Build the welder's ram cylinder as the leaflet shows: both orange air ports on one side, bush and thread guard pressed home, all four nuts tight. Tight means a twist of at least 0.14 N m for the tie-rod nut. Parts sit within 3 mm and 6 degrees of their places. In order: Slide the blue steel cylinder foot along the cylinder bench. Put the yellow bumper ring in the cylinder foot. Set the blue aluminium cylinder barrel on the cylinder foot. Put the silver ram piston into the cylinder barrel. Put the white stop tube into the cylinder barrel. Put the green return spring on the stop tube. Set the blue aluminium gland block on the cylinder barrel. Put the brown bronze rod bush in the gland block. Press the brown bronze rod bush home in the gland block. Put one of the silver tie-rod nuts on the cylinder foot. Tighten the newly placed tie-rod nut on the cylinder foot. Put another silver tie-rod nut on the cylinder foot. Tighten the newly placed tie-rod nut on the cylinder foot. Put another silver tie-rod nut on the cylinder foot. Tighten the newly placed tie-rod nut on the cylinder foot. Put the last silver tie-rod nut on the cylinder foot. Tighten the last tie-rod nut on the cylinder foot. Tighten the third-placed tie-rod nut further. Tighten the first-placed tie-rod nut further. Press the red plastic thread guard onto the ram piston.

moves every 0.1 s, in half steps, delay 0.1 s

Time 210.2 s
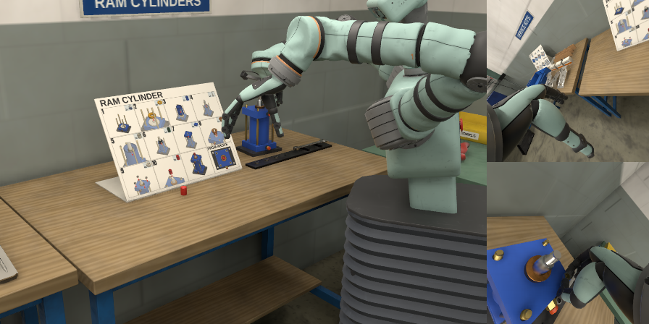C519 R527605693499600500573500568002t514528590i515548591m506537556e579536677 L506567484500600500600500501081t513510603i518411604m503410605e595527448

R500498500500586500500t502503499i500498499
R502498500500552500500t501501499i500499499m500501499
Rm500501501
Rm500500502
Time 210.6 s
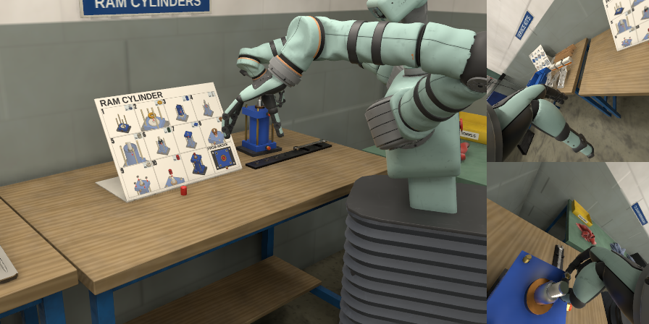C519 R527605692499600500597500524003t514527590i515549591m506537554e574540675 L506567484500600500600500500081t513510603i518411604m503410605e595527448

Rt501503499
Rt501505498i500496498
Ri501495498m500501499
Rt501505498m500501498
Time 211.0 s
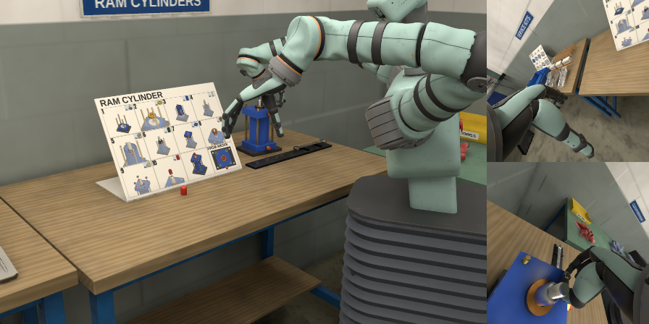C519 R527605692500600500597500524003t514528590i515549591m506537555e574540675 L506567484500600500600500501081t513510603i518411604m503410605e595527448

R502498502t501506498i501495498
Rm500500498
Rt502505498
hold
Rt502504499
Rt500502499i500498499
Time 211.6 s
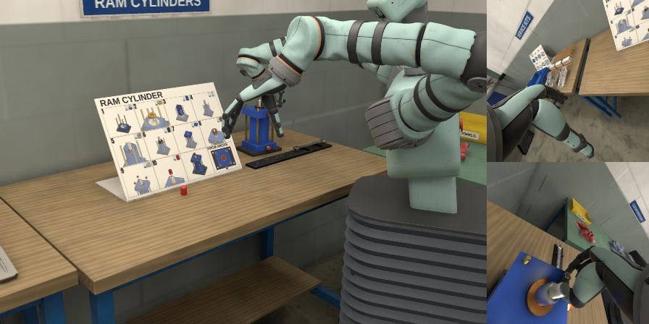C519 R527605692500600500597500524003t515528590i515549591m506538553e574540675 L506567484500600500600500500081t513510603i518411604m503410605e595527448

Rt499500500i500499500
R502498502500480500500t500499500i500501500
R504498503500448500500t500498500i500502500
R504498501500422500500t500498500i500503500
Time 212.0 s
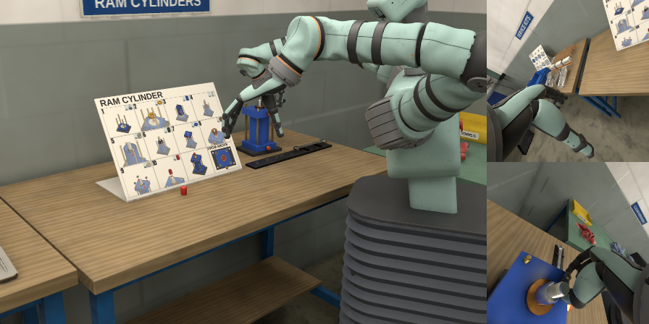C519 R527605693500600500593500535004t514527590i515550591m506538553e576538676 L506567484500600500600500500081t513510603i518411604m503410605e595527448

R504498501500406500500t500497500i500503500
R504496501500398500500t500496500i500504500
R504496501500398500500t499496500i499504500
R502498502498398500500m500500501
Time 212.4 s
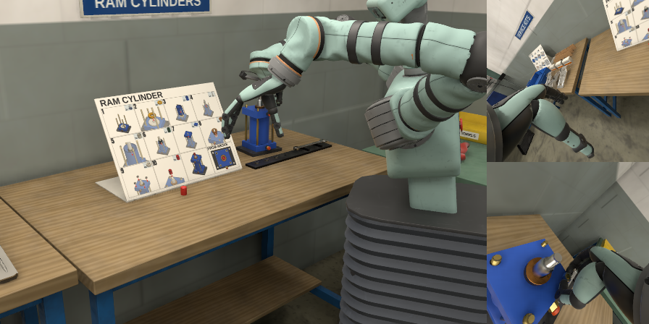C519 R527605693500600500546500589010t514523590i515554591m506538553e587533681 L506567484500600500600500500081t513510603i518411604m503410605e595527448

R502498502498400500500t500500501m500499505
R502498502500400500500t501501500m500499506
R501498504500398502500i500501501m500500505
R501498504498402502500m500500503
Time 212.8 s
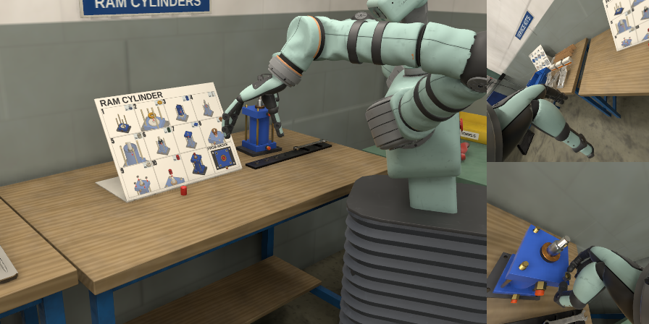C519 R527605693501600500470500595011t514522591i514556591m506536557e605534688 L506567485500600500600500500081t513510603i518411604m503410605e595527448

R502498502498412500500
R502498502498436500500
R503498504498472502500
R500498502498494502500
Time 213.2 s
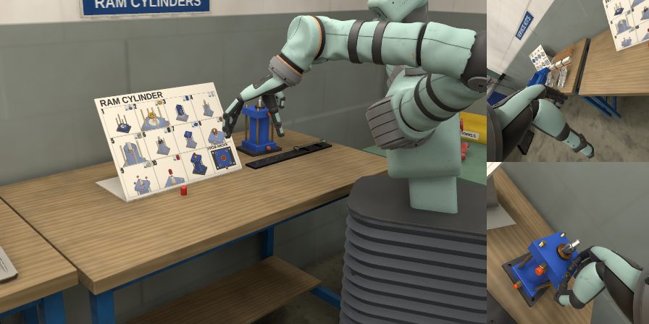C519 R527605693500600500423500564011t515522590i515556591m506537559e616538691 L506567485500600500600500500081t513510603i518411604m503410605e594527448

hold
hold
R502498502500496500500t500505500i500495500m500500503
R502498502500492500500
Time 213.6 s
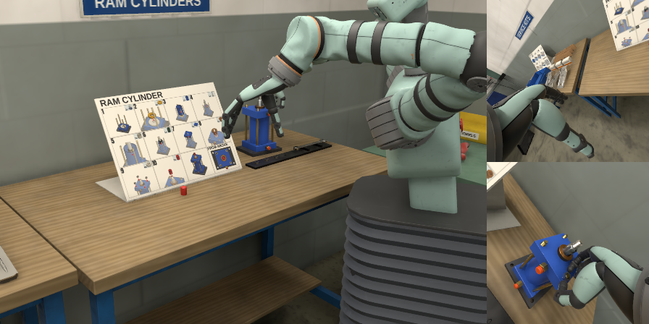C519 R527605693500600500422500563011t515522590i515556591m506536559e616538691 L506567485500600500600500500081t513510603i518411604m503410605e594527448

R502498500
R502498500500504500500i500497500
R502498500500536500500t500500499i500498499
R502498498500570500500t500506497i501493497m500500498
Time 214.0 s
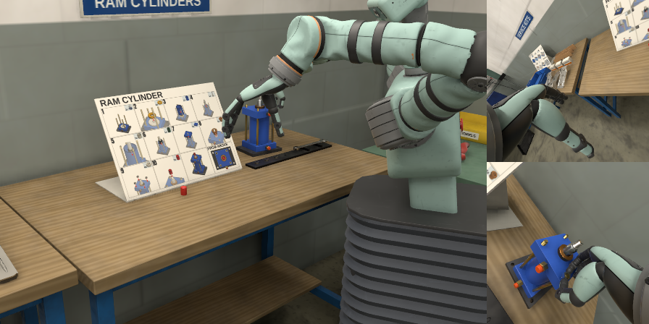C519 R527605694500600500424500564004t515526591i515551591m506536562e614537691 L506567485500600500600500500081t513510603i518411604m503410605e594527448

R502498498500590498500t502513493i503488492m500500497
R502496498500602500500t502513493i503488492
R502496498502606500500t502514493i502488494m500500497e409480466
R502496498502606500500t502512495i502490496m500500497
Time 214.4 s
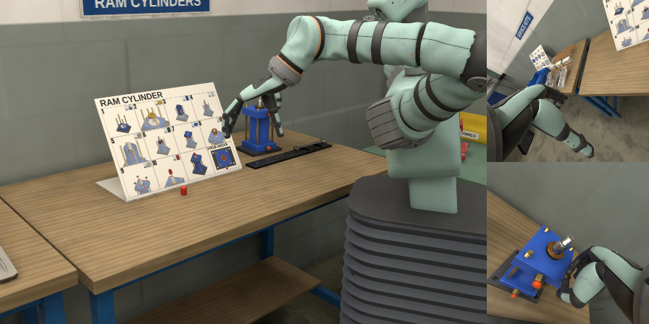C519 R528605693499600499483501598001t514528589i516547589m506536559e598534686 L506567485500600500600500501081t513510603i518411604m503410605e594527448

R500494498502606500500i502491497
R500496498500606498500t503510496i500493497m500500497
R500498498500606498500t503507497i500495497
R500498500502606498500t504505498i498497498m500500497
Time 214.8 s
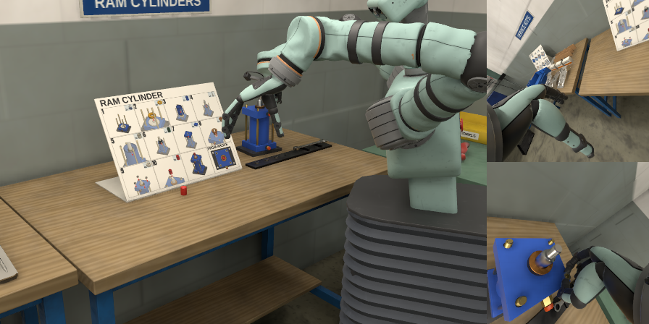C519 R528605693499600499559501581001t512528590i517547591m506537556e582535679 L506567484500600500600500501081t513510603i518411604m503410605e594527448

R500498500502598500500t503503499i500498499
R500498500500582500500t503502499i500499500m500501498
R502498500500550500500t502501499m500501500
Rm500500501
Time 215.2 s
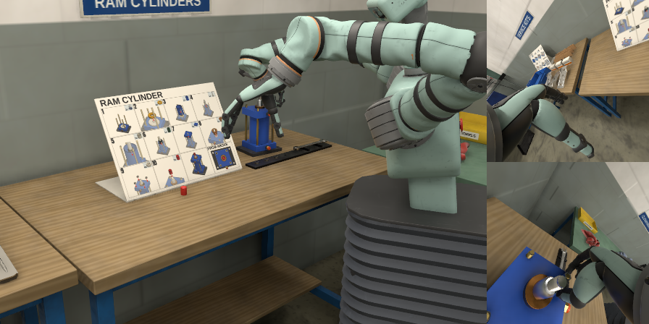C519 R527605692500600500596500527003t514527590i515549591m506537553e574540675 L506567484500600500600500500081t513510603i518411604m503410605e595527448

Ri500499499m500500502
Rt501502499i500498499m500500502
hold
Rt500501500i500499500m500500499
R500498502500494500500t500499500i500500501
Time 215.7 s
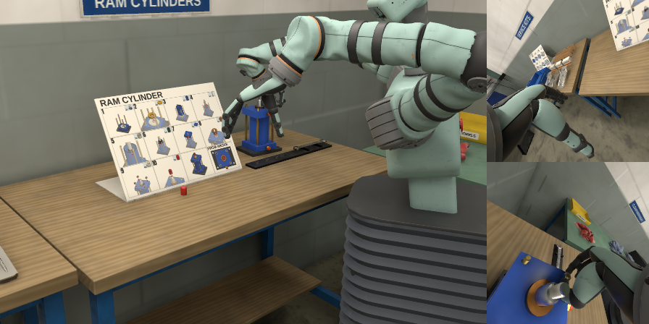C519 R527605692500600500597500524004t515527590i515549591m506537556e574540675 L506567484500600500600500501081t513510603i518411604m503410605e595527448

R502498502500464500500t500498500i500501500
R502498502500432500500t500498500i500502500
R502498502500412500500t500497500i500503500
R504498501500402500500t500496500i500505500
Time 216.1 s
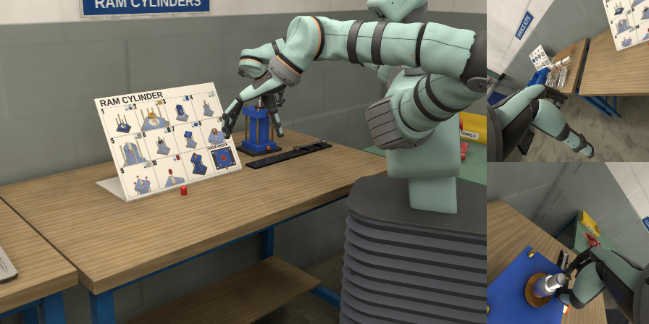C519 R527605693500600501582500557006t515525590i515551591m506537554e579536677 L506567484500600500600500500081t513510603i518411604m503410605e595527448

R504498501498398500500t500497500i500505500
R502496502498398500500t500499500
R502496502500400500500
R502498502500400500500m500500502
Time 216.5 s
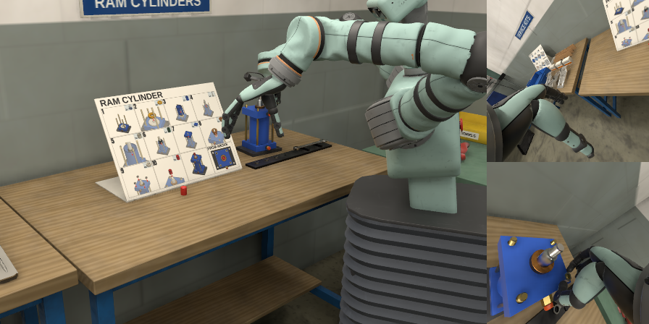C519 R527605693500600500518500598012t515522590i515556591m506537554e593532684 L506567484500600500600500500081t513510603i518411604m503410605e595527448

R502498502498398500500i499500500m500500505
R503498504498400502500
R503498504498408502500i499500501m500500504
R503498504498422500500
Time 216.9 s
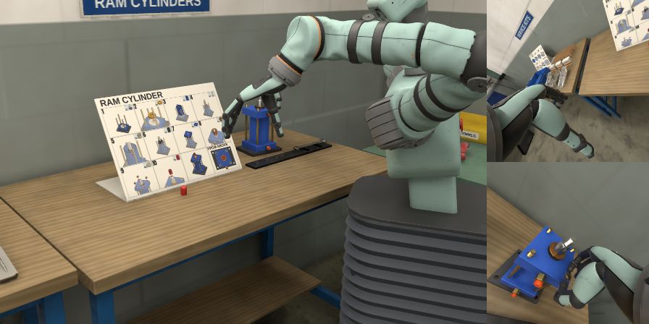C519 R527605693500600500444500583011t515522590i514556591m506537559e611536690 L506567485500600500600500500081t513510603i518411604m503410605e595527448

R502498502498454500500
R500498502498484502500
hold
Ri500501500
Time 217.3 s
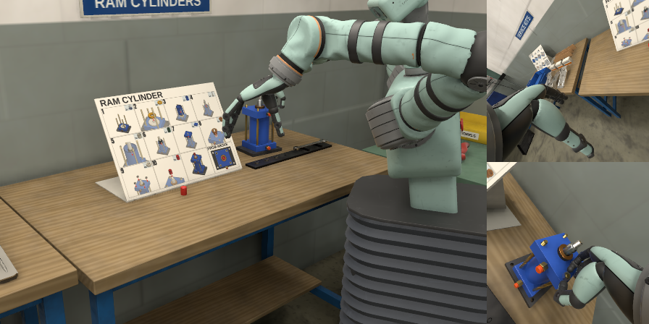C519 R527605693500600500422500563011t515522590i514555591m506537560e616538691 L506567485500600500600500500081t513510603i518411604m503410605e594527448

R502498500500500500500t500502500i500498500m500500503
R502498500500488500500t500504500i500495500
R502498500500478500500
R502498502500484500500t500504500i500496500
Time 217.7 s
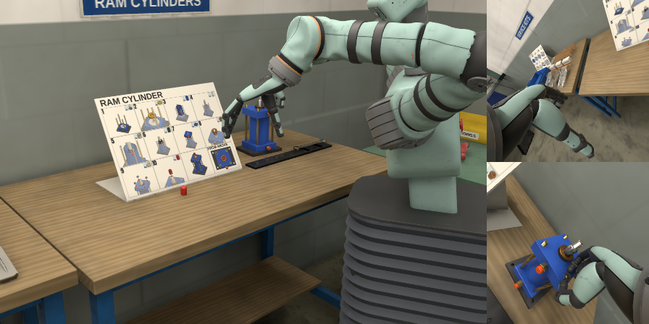C519 R527605693500600500418500558007t515525590i515553591m506537562e617538692 L506567485500600500600500500081t513510603i518411604m503410605e594527448

R502498502500502500500i500498500
R502498500500532500500t500499500
R502498498500560500500t500505497i501494497m500500498
R502498498500580500500t501512494i502488493m500500497
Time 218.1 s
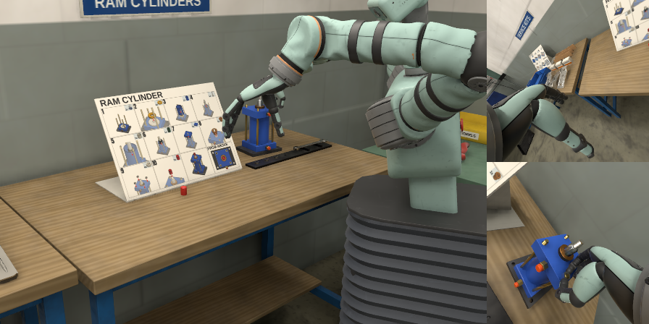C519 R527605694500600500426500567005t515526590i515550591m506537563e613537691 L506567485500600500600500501081t513510603i518411604m503410605e594527448

R502498498500590500500t502515492i503486491e424478478
R502496498500592500500t502512494i502490494m500500497
R502494498502592500500i502490496m500500497
R500494498502592498500t502510496i501491497
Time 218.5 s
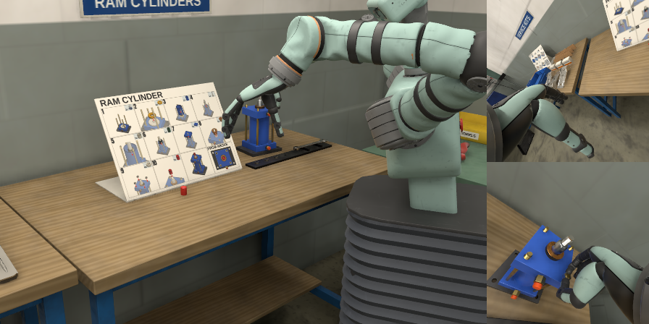C519 R527605693499600499484501599002t514528589i516547590m506537559e598534686 L506567485500600500600500500081t513510603i518411604m503410605e594527449

R500496498502594498500t503509496i501492496m500500497
R502498498502594500500t502507497i501494497
R500498498500592500500t502505498i501496498m500500497
R500496498500592500500t502503499i501497499
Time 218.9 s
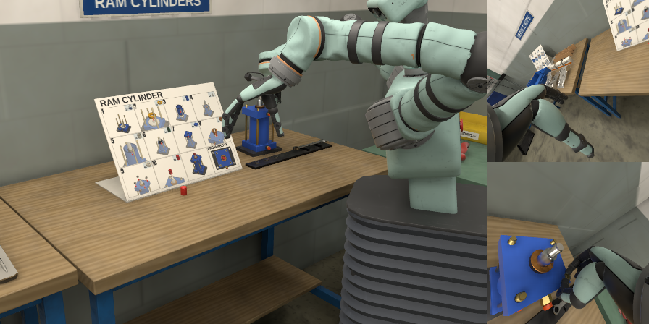C519 R527605693499600500551501586002t514527590i515548591m506537556e583535680 L506567484500600500600500500081t513510603i518411604m503410605e595527449

R500496500500592500500t502502499i500498499m500500498
R500498500500586500500t502501499i500498499
R500498500500572500500i500499499m500500501
R500498500500542500500t501501500m500500503
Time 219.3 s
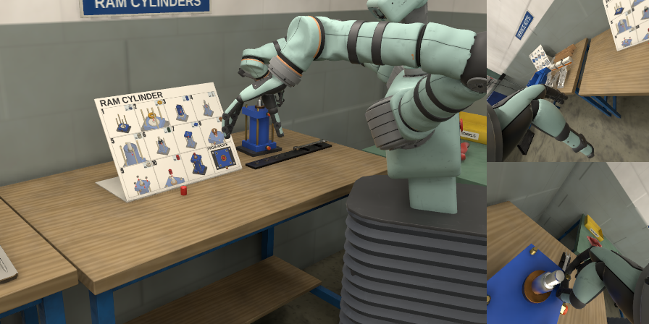C519 R527605693499600500593501536004t514527590i515549591m506537554e575540676 L506567484500600500600500500081t513510603i518411604m503410605e595527449

R500498500500516500500t501502499i501497499
Rt501504499i501495498m500500501
Rt501505498m500500499
Rt500503499i500496498
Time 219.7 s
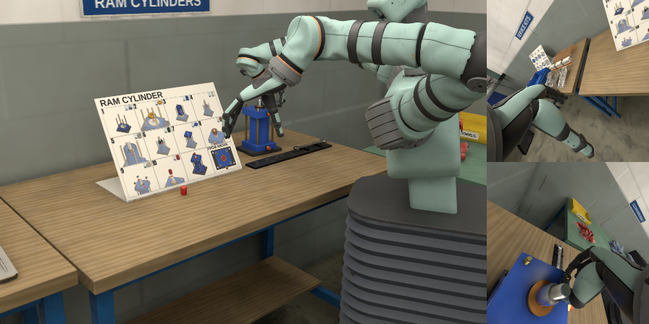C519 R527605693499600500597501524003t515527590i516549591m506537556e574540675 L506567485500600500600500500081t513510603i518411604m503410605e595527449

Rt500501500i500499500
R502498500500492500500t500499500i500501500m500500501
R502498500500464500500t500498500i500502500
R504498499500432500500t500497500i500502500
R504498501500412500500t500496500i500503500
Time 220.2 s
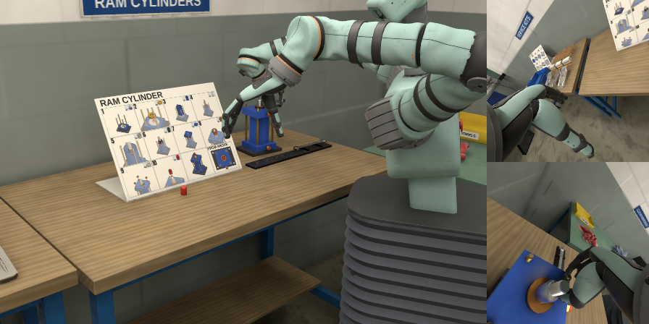C519 R527605693499600500591500542005t515526590i515551591m506537556e577537676 L506567485500600500600500500081t513510603i518411604m503410605e595527449

R504498501500402500500t500496500i500504500
R502498502500398500500t500498500i500504500
R502496502500398500500i500504501
R502496502500400500500i500502501
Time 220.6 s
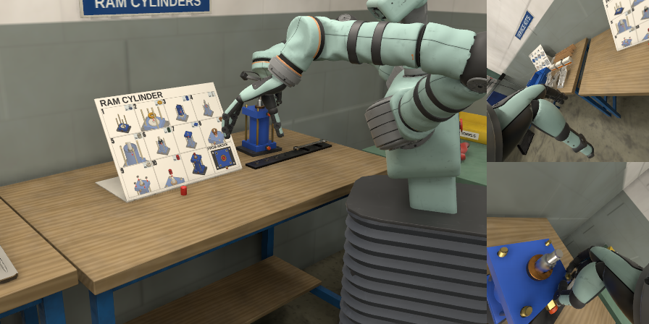C519 R527605693500600500536500593011t515522590i515555591m506537556e589533682 L506567484500600500600500500081t513510603i518411604m503410605e595527449

R503498504498400500500i499501500m500500502
R503498504498398500500
R502498502498400502500m500500502
R502498502498408502500
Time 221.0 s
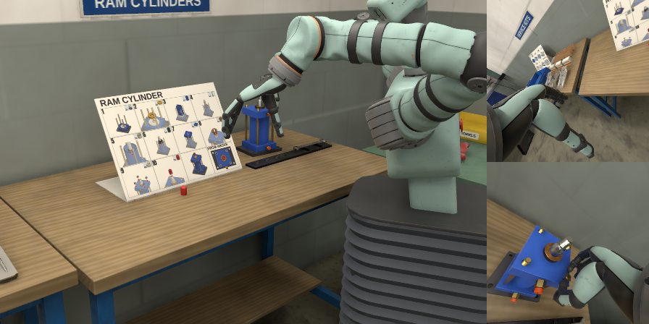C519 R527605693501600500460500592011t515522590i515556591m506537558e607535689 L506567485500600500600500500081t513510603i518411604m503410605e595527448

R501498504498420502500
R503498504498454502500m500500501
R502496502500486502500m500500502
Rt499500500
